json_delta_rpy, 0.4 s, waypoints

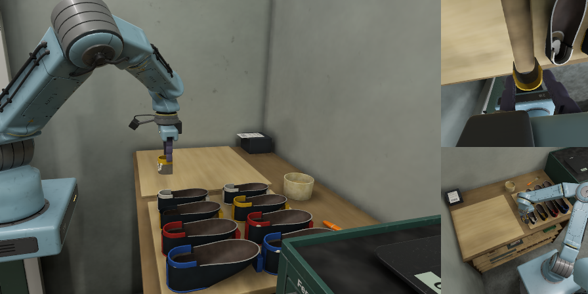R 462 44 145, 0 0 -100, 1 -100 0, 43. Camera 357 -820 416, 29 92 -28, 96 -29 3

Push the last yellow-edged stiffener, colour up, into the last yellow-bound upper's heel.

{"arm": {"position": {"x": -3.2, "y": -113.2, "z": -1.9}, "rotation": {"roll": -0.2, "pitch": 0.0, "yaw": 0.0}, "grip": 0.52}}
